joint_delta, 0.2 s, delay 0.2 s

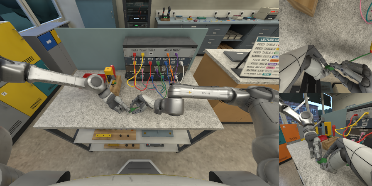R joints 56 55 -67 132 -147 35 -90, 424 39 950, -15 68 -72, 88 43 23, 6, tips 16 34 134, 18 65 135, 7 48 68, -11 47 60. L joints 83 65 -109 115 -50 37 -92, 418 65 945, -49 -83 -28, -24 -18 95, 2, tips 16 -37 134, 17 -61 135, 7 -48 68, -12 -47 60. Torso joints 715. Base. Head 0 48. Camera 134 0 1412, 67 0 -74, 0 -100 0

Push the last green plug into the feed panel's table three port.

R500500500500500500500494t504532487i505470486m500500500r500499500 L500500500499500500500502t500501500i500499500m500500501r500500500 B500500500 E500499
